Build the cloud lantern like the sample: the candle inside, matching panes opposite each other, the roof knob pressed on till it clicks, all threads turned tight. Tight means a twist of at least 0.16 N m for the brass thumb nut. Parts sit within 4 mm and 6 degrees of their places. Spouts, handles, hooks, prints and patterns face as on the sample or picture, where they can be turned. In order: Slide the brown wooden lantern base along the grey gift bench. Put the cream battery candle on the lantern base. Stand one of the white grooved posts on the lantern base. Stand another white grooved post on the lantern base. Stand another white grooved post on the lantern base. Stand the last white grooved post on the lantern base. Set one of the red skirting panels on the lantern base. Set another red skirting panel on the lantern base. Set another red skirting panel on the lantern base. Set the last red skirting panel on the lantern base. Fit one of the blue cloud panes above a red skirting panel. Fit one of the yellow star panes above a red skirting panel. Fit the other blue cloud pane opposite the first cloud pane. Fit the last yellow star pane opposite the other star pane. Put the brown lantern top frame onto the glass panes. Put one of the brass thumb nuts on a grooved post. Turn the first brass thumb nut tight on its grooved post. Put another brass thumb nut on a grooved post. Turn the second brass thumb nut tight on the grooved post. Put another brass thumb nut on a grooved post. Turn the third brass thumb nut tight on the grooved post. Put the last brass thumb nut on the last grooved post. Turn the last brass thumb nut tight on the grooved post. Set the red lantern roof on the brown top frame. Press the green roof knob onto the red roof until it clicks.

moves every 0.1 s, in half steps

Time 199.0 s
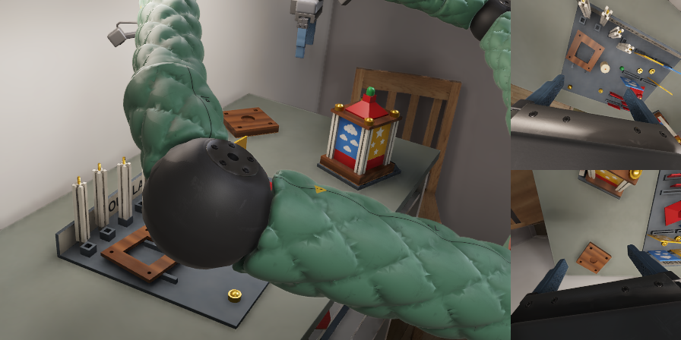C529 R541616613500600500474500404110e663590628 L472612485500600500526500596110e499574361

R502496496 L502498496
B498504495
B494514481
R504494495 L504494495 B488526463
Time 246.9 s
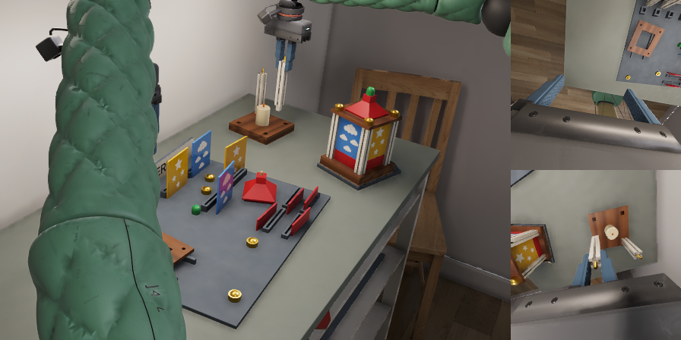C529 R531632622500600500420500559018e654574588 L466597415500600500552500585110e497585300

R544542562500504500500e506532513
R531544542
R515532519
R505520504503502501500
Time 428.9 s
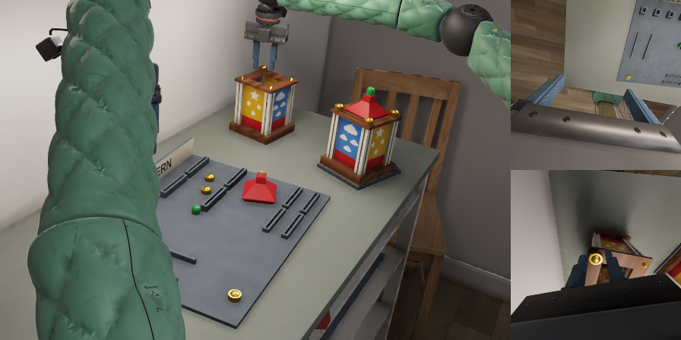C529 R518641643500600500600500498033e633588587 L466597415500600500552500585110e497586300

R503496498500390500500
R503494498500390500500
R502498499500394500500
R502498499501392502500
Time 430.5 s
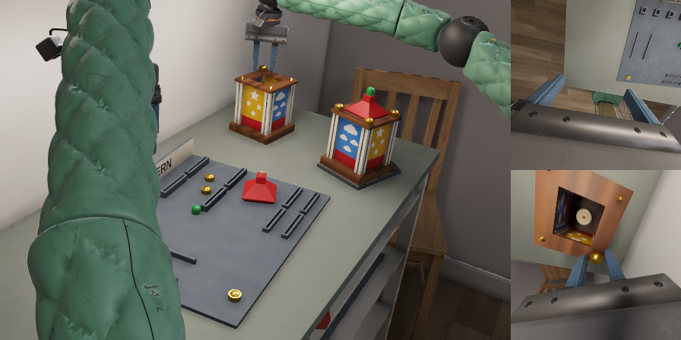C529 R518641643500600500400500498033e634595589 L466597415500600500552500585110e497585300

R502498499500390500500
R503496498500392500500
R503498498500400500500
R502496499500436500500
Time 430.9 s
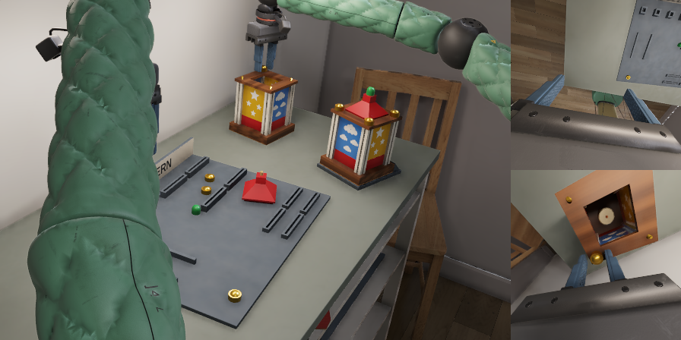C529 R518641643500600500432500426033e634596589 L466597415500600500552500585110e497585300

hold
hold
hold
R502496496500546500484
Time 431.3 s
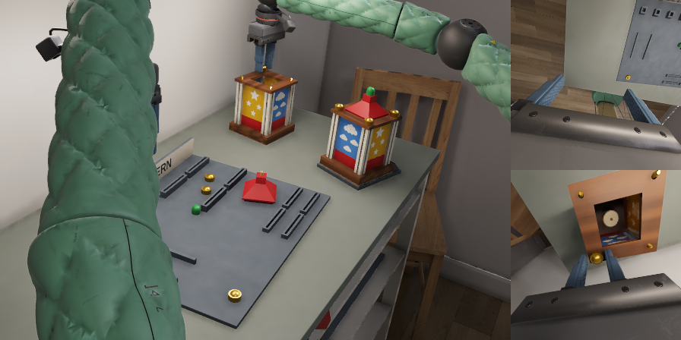C529 R518641643500600500440500420033e633596589 L466597415500600500552500585110e497585300

R502496499500590500500e472498490
R502498499500608500500
R502498499501608502500
R503498498501608502500
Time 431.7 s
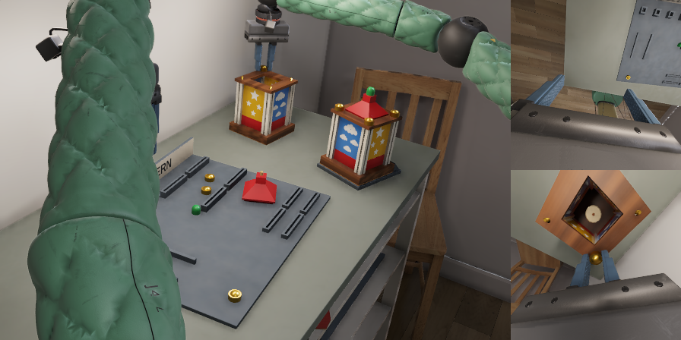C529 R518641643500600500401500483022e633595589 L466597415500600500552500585110e497585300

R503498498500608500494e473500492
R502498499500606500500
R502498499500608500500
R502498499500608500500
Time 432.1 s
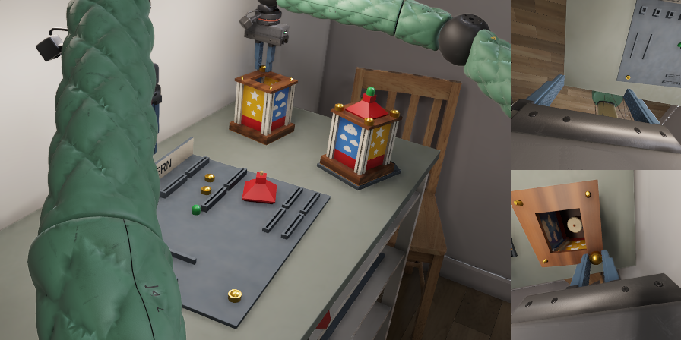C529 R518641643500600500420500560022e633593589 L466597415500600500552500585110e497585300

R503498498500610500500e479500490
R503498498501608502500
R503498498499606503500
R502498499498610501500
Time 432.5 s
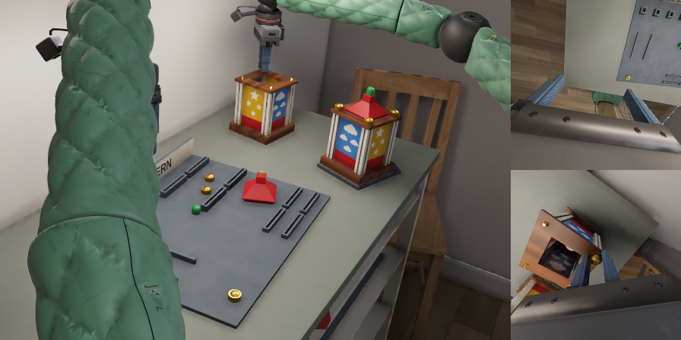C529 R518641643500600500489500599022e634592588 L466597415500600500552500585110e497585300

R502500499500610500500e473500489
R502500499500608500500
R503500498500606500500
R503500498500608500500
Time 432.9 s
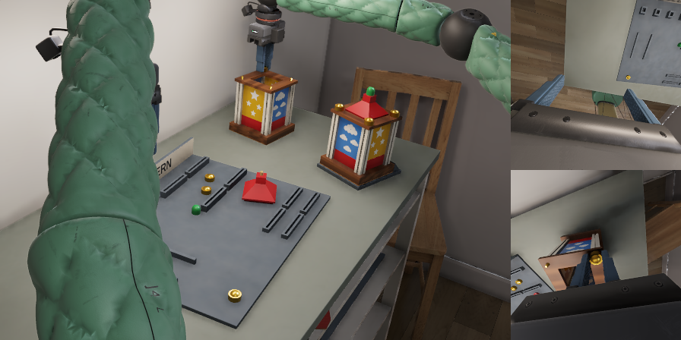C529 R518641643501600500566499575022e633590588 L466597415500600500552500585110e497585300

R502500499501608502500e474498491
R502500499501608502500
R502500499501608502500
R502500499498610501500
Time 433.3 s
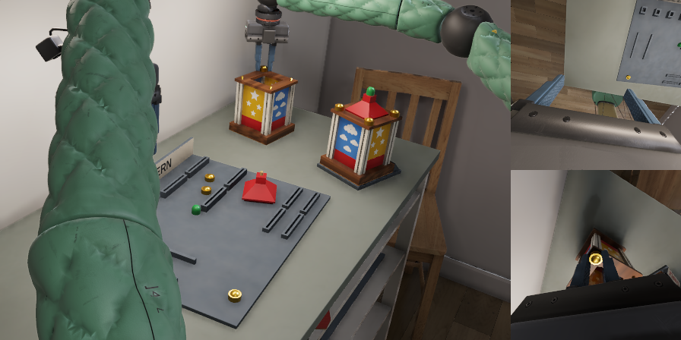C529 R518641643501600500600499503022e633588587 L466597415500600500552500585110e497585300

R502500499499608503500
R502500499501610502500e477498491
R502500499500606500500
R501500497501610502500
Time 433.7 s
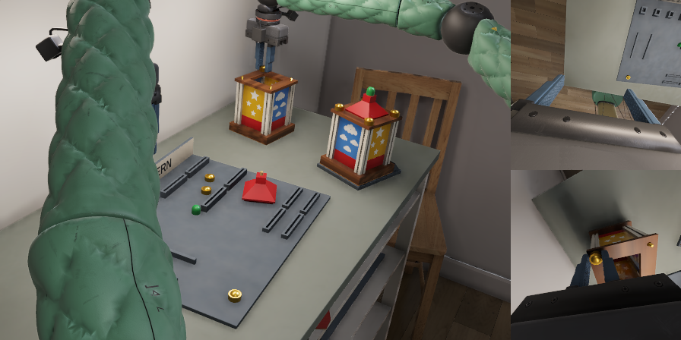C529 R518641643501600500571499429022e632585586 L466597415500600500552500585110e497585300

R501500497501610502500
R502500499500608500500e471498489
R502500499501602502500
R502500499501564502500
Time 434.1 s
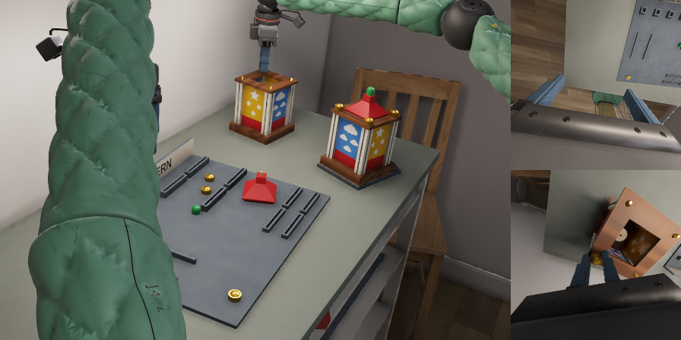C529 R518641643500600500498500400022e632583585 L466597415500600500552500585110e497585300

R502500499500522500500
hold
hold
R503498498500500500500
hold
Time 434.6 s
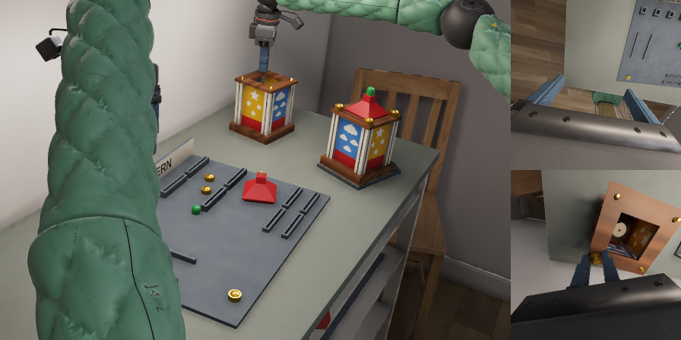C529 R518641643501600500487500401022e632582585 L466597415500600500552500585110e497585300

hold
hold
R503496498500500500500
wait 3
R503498498500492500511
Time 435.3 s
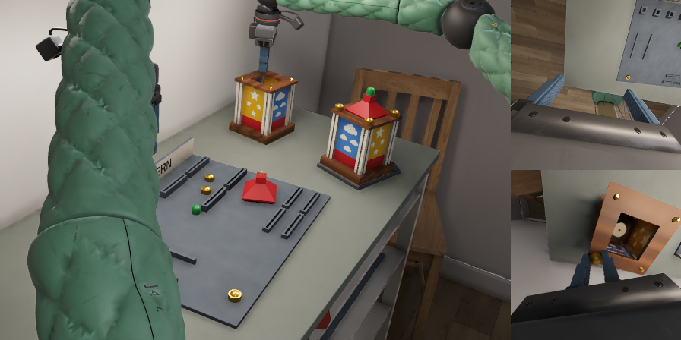C529 R518641643501600500488500401022e632582585 L466597415500600500552500585110e497585300

R502498499498454501500e482540502
R503498501498416501500
R504502502500398500500
R502498499500392500500
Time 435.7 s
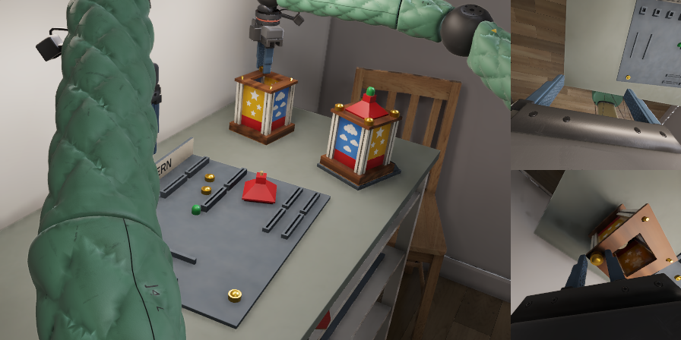C529 R518642643500600500548500412033e633587587 L466597415500600500552500585110e497585300

R502496496500392500500
R503494498501390502500
R503496498501392502500
R502498499500390500500e474516494
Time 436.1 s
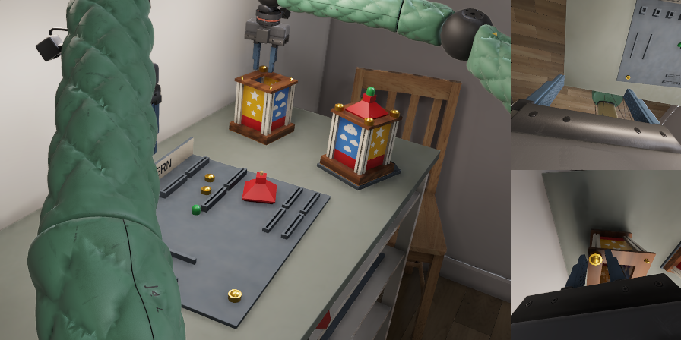C529 R518641643500600500597500476033e634590588 L466597415500600500552500585110e497585300

R502498499500392500500
R502496499500392500500
R503496498500392500500
R503496498500392500500
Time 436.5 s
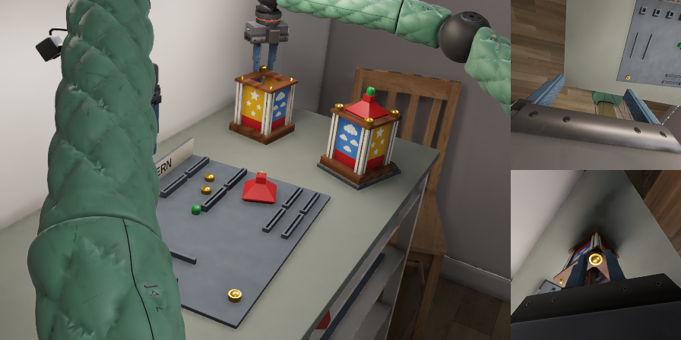C529 R518641643500600500584500554033e633591588 L466597415500600500552500585110e497585300

R503498498500390500500e474512494
R502498499500390500500
R502496499501394502500e474504494
R502498499501396502500
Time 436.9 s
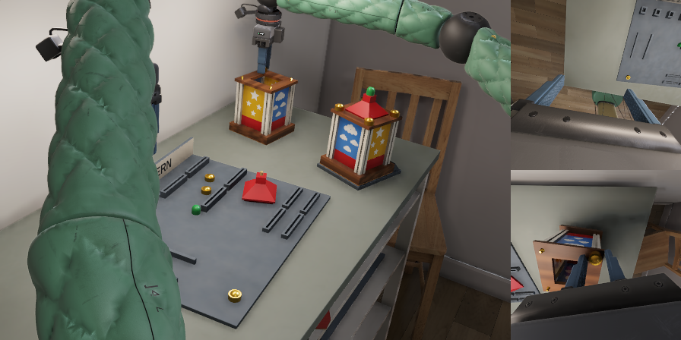C529 R518642643500600500518500598033e633592588 L466597415500600500552500585110e497585300

R503494498500394500500
R503496498500394500500
R502498499500392500500
R502498499500392500500e474514494
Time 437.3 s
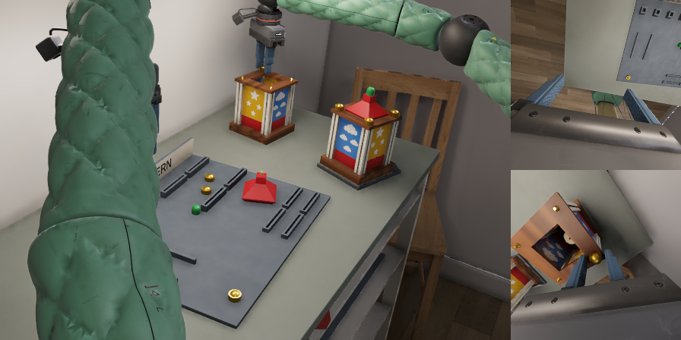C529 R518641643500600500441500581033e634593589 L466597415500600500552500585110e497585300

R502496499500390500500
R503494498500392500500
R503496498500392500500
R503498498500390500500e474510494
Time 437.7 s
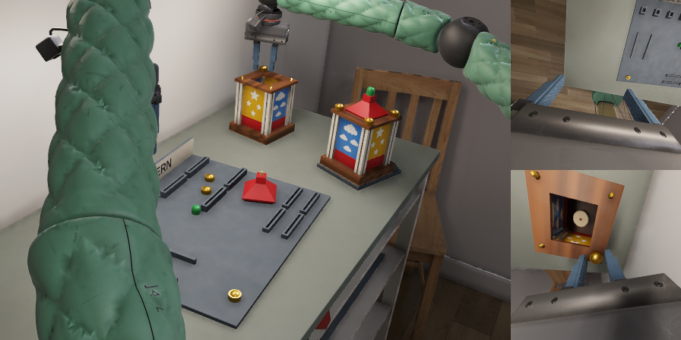C529 R518641643500600500401500512033e634595589 L466597415500600500552500585110e497585300

R502498499500392500500
R502496499500392500500
R502498499500392500500
R502496499500396500500
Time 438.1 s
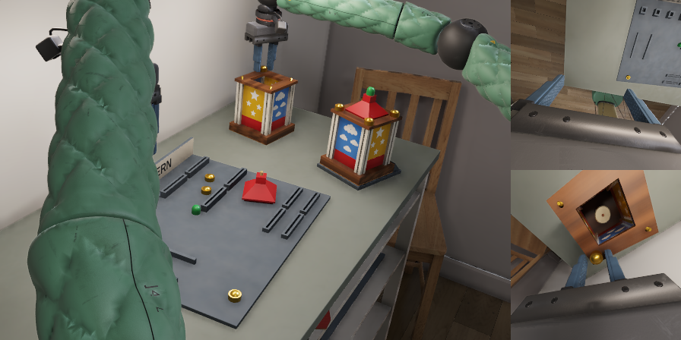C529 R518641643500600500423500436033e633596589 L466597415500600500552500585110e497585300

R503496498500428500500
R503496498500470500500
hold
hold
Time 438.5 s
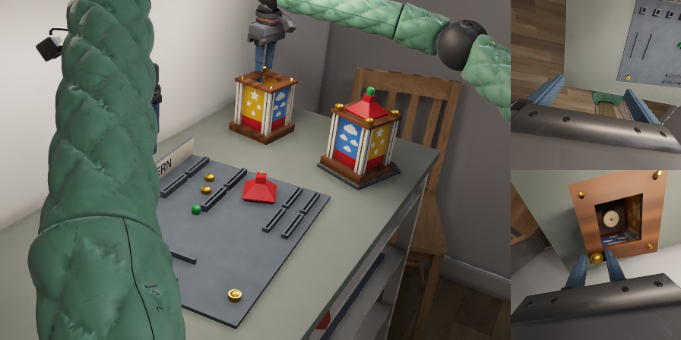C529 R518641643500600500440500420033e633597590 L466597415500600500552500585110e497585300

R501496497500524500484
R501496497500546500500e472498490
R503498498500554500500
R503496498501556502500
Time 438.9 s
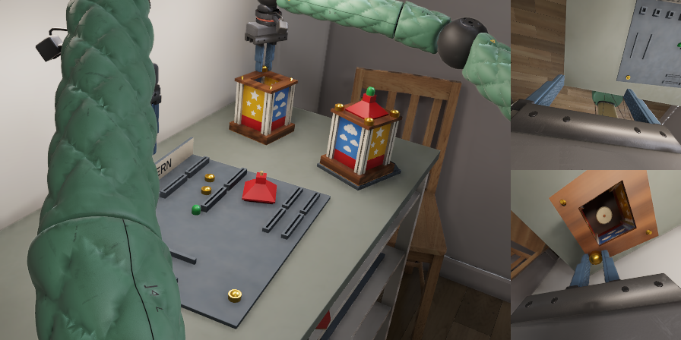C529 R518641643500600500418500443022e633595589 L466597415500600500552500585110e497585300

R503496498500554500500
R502496499500554500500
R502498499500552500494
R502498499500554500500
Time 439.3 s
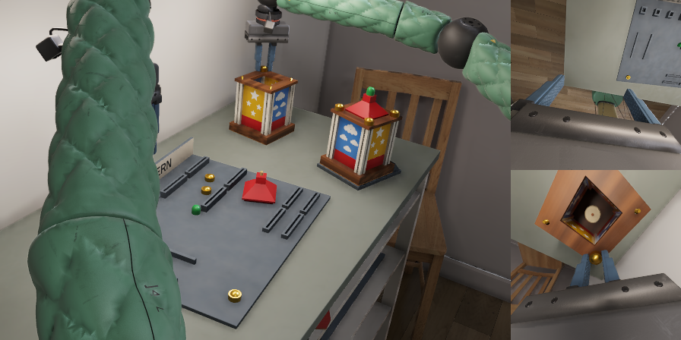C529 R518641643500600500402500481022e633595589 L466597415500600500552500585110e497585300

R502498499500554500500
R502498499500554500500
R502498499500554500500
R503498498500552500500e477500491
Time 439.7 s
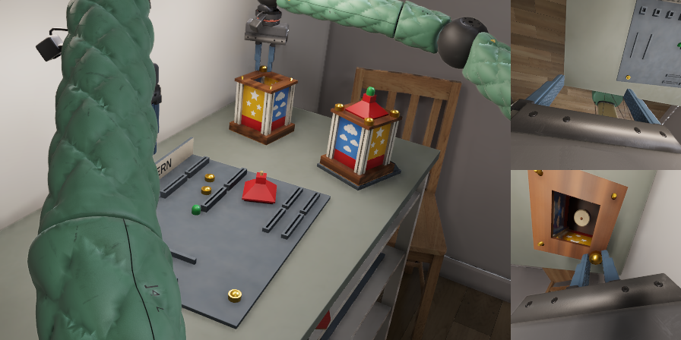C529 R518641643500600500402500522022e633595589 L466597415500600500552500585110e497585300

R503498498500554500500
R503498498500554500500
R502498499500554500500
R502498499500554500500
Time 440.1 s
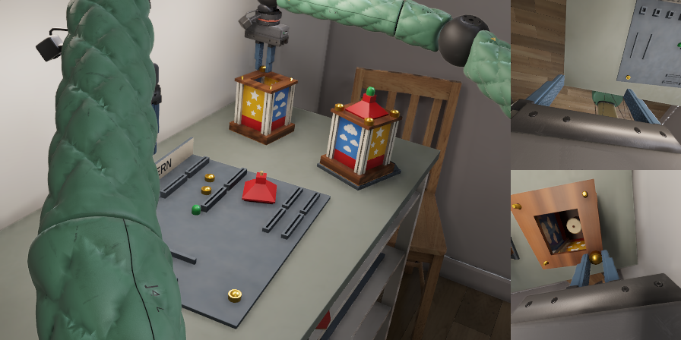C529 R518641643500600500420500559022e633594589 L466597415500600500552500585110e497585300

R502498499500554500500
R503498498500552500500
R503498498500554500500
R503498498500556500500
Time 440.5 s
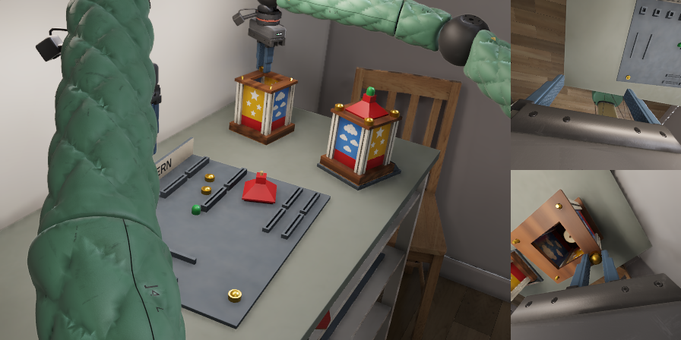C529 R518641643500600500450500586022e633593589 L466597415500600500552500585110e497585300

R502498499500554500500e476500490
R502498499500552500500
R502498499500554500500
R502498499500556500500
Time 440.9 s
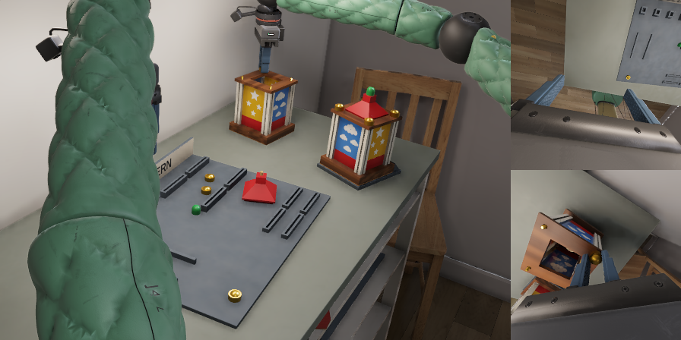C529 R518641643500600500488500599022e633592588 L466597415500600500552500585110e497585300

R502498499500554500500
R503498498501554502500
R503498498501554502500
R502498499498554501500
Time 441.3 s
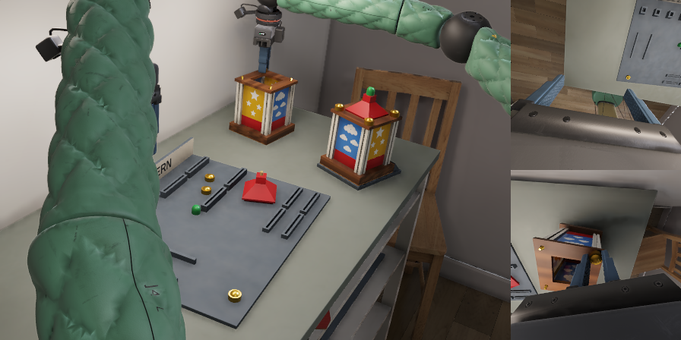C529 R518641643500600500529500596022e634592589 L466597415500600500552500585110e497585300

R502498499498554501500
R502498499500554500500
R502498499500554500500e473500489
R502498499501554502500
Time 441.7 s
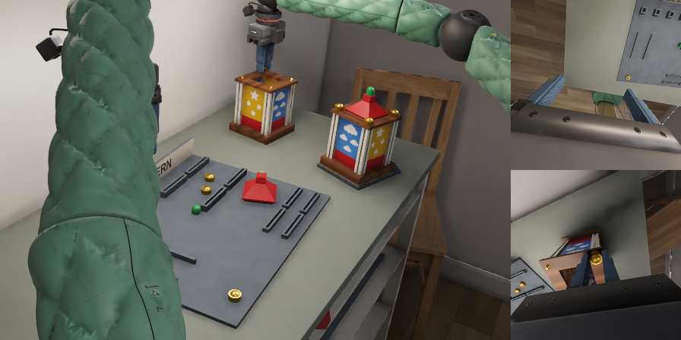C529 R518641643501600500565500576022e633591588 L466597415500600500552500585110e497585300

R502498499501554502500
R502498499500554500500
R502498499500552500500
R502498499501552502500
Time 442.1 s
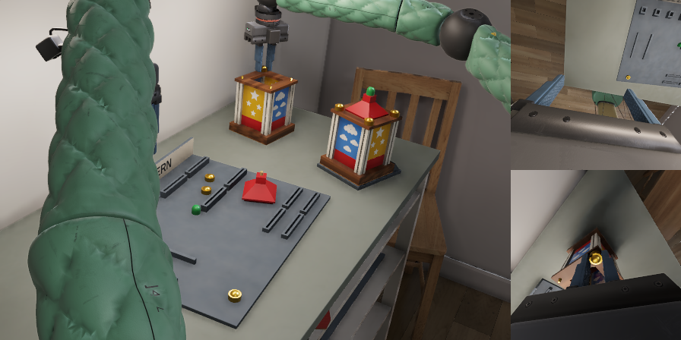C529 R518641643501600500590499544022e633590588 L466597415500600500552500585110e497585300

R503498498500500500500
hold
hold
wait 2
R503498498500500500490
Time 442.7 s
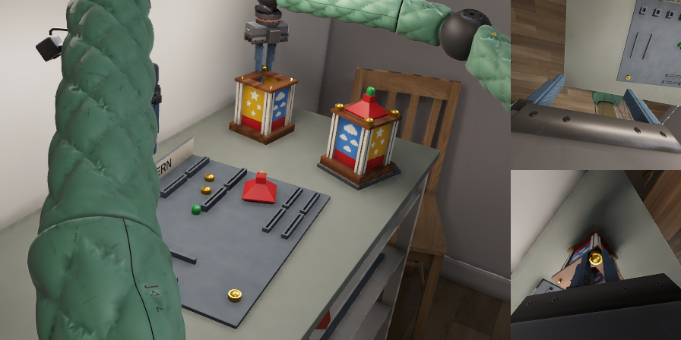C529 R518641643500600500588500548022e633590588 L466597415500600500552500585110e497585300

R503498498500510500500
R502500499500524500500
R502502499500530500500
R502504499500528500500
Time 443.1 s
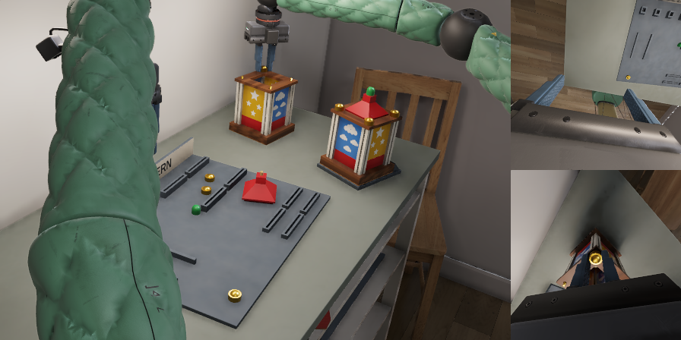C529 R518641643500600500594500534022e633590588 L466597415500600500552500585110e497585300

R502504499500518500500
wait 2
R502500499
R502498499500502500512
R502496499
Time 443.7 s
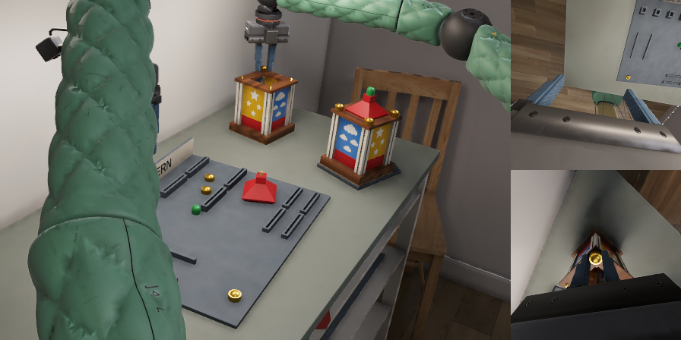C529 R518641643500600500596499529022e633590588 L466597415500600500552500585110e497585300

hold
hold
R503496498500502500500
hold
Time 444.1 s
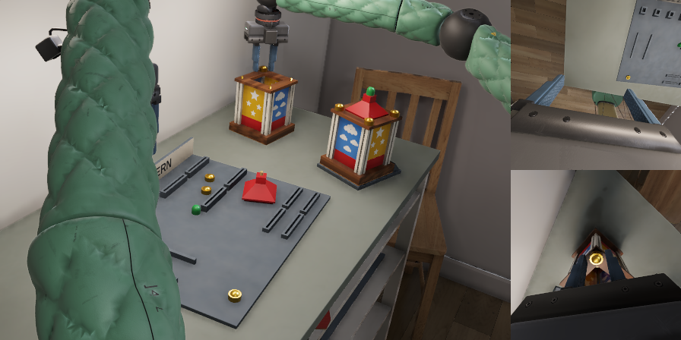C529 R518642643501600500596499529034e633590588 L465597415500600500552500585110e497585300

hold
hold
hold
Re471496489
Re470482484
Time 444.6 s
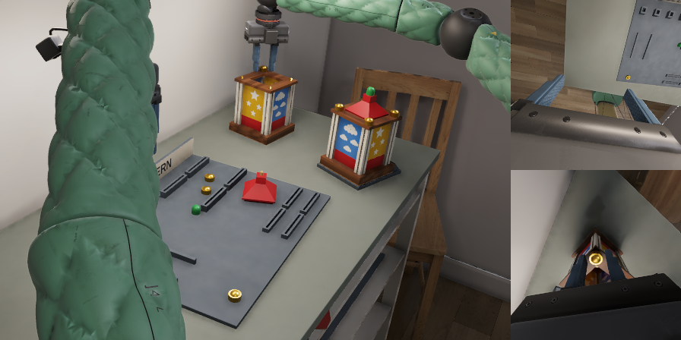C529 R518642643501600500596499528034e633588587 L466597415500600500552500585110e497586300

Re470482484
hold
hold
hold
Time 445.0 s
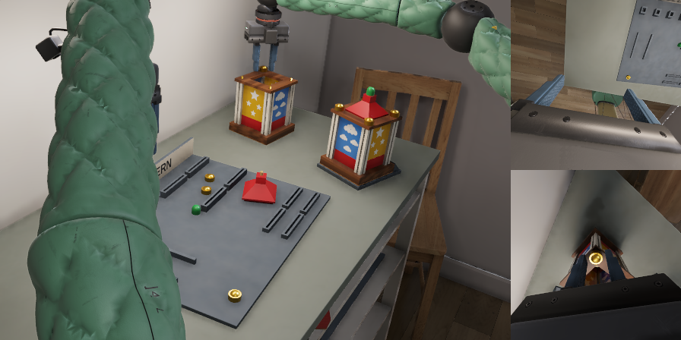C529 R518641643501600500596499528034e632585586 L466597415500600500552500585110e497585300

R502488499
R502472496500498500500
R502450489500492500500
R500432478500484500505e474480484
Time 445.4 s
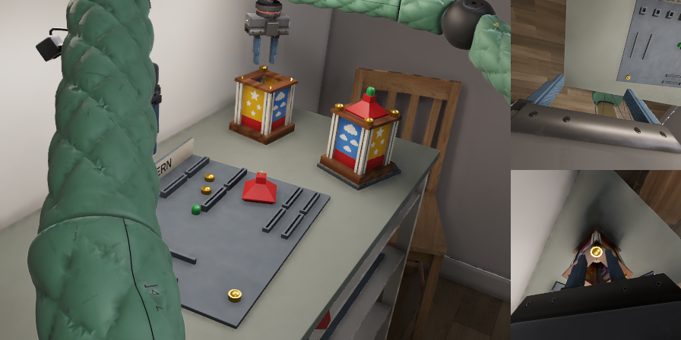C529 R518634642501600500595499532034e632583585 L466597415500600500552500585110e497585300

R497428456500474500500e482472483
R497432435500468500500
R504454413500464500500
R509476400500464500500
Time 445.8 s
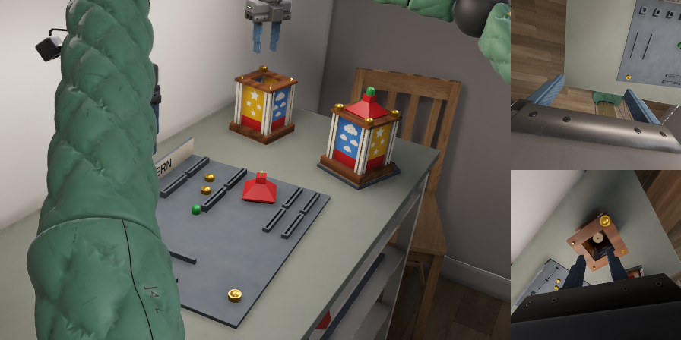C529 R518623626501600501584499554039e637575584 L466597415500600500552500585110e497585300

R515494393498464501500
R520506390498464501500
R522516393498464501500e519502507
R521522392499464498500e517502503
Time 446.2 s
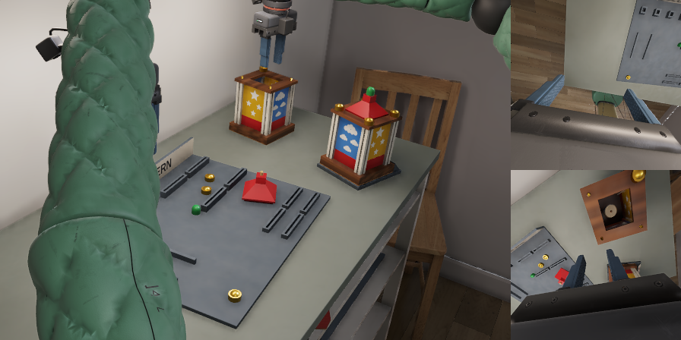C529 R521625603500600501566500575039e647573586 L466597415500600500552500585110e497585300

R518528394499464498500e505508504
R513532397497464499500e498512504
R504538396498464501500
R492542399498464501500
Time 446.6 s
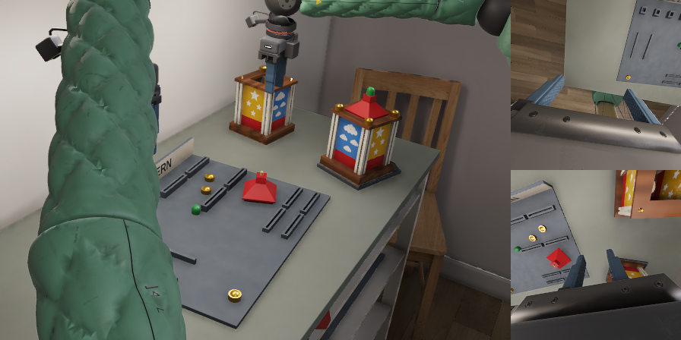C529 R523633580500600501543499590039e650574587 L466597415500600500552500585110e497586300

R479548405497464499500
R466552414499464498500e436516490
R452552422500464500500e422516485
R440552429498464501500e413522482
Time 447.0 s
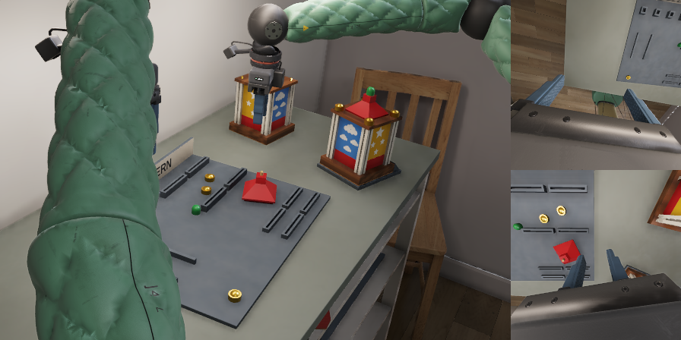C529 R513645562500600500516500599039e640576586 L465597415500600500552500585110e497585300

R430554443498464501500e405528477
R426558456498464501500
R427562463500464500500
R429566471501464502500
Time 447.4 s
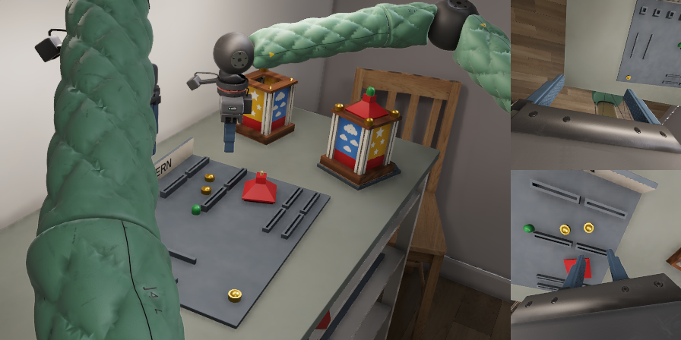C529 R497658552501600500488500599039e621583581 L465597415500600500552500585110e497585300

R444562482499472503500
R463558489499478503500
R482544495499486503500
R497528499500494500500
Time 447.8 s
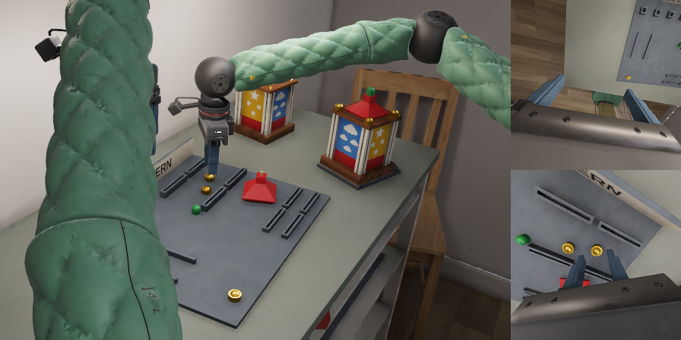C529 R489671550500600500474500597039e611591578 L465597415500600500552500585110e497585300

R501510502
hold
hold
hold
hold
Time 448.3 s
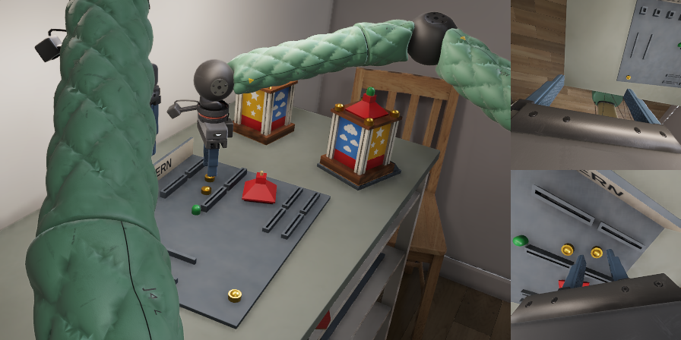C529 R489671550500600500474500597039e611591578 L465597414500600500552500585110e497585300

hold
R504498502
R505498504e488502493
Re486504493
hold
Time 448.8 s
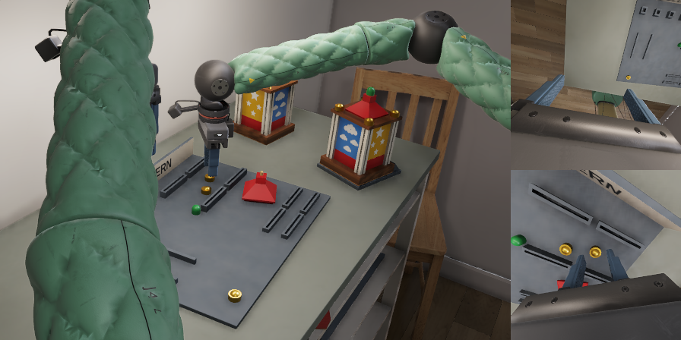C529 R489671550500600500474500597039e611590578 L465597415500600500552500585110e497585300

hold
R503500501
R503508501
R503516501
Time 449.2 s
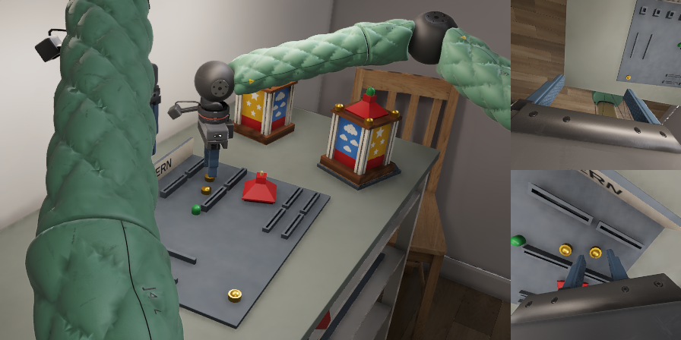C529 R489672550500600500474500597039e611591578 L465597415500600500552500585110e497585300

R503522501
R503520501
R503512501
hold
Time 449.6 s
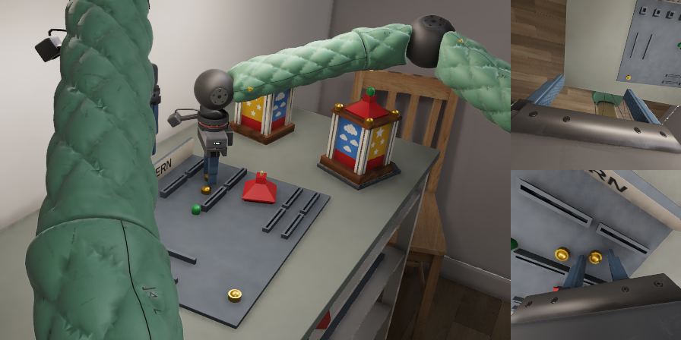C529 R489677550500600500474500597039e610593578 L465597415500600500552500585110e497585300

hold
R503496501501500502478
R503498501
hold
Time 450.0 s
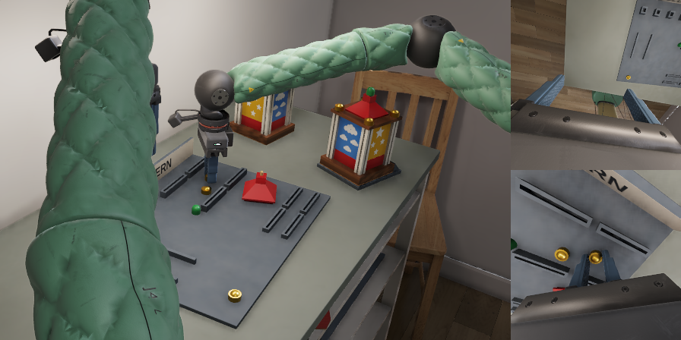C529 R489677550500600500474500597022e611593579 L465597414500600500552500585110e497585300

hold
hold
R502498499498500501494
hold
R503498501500500500500
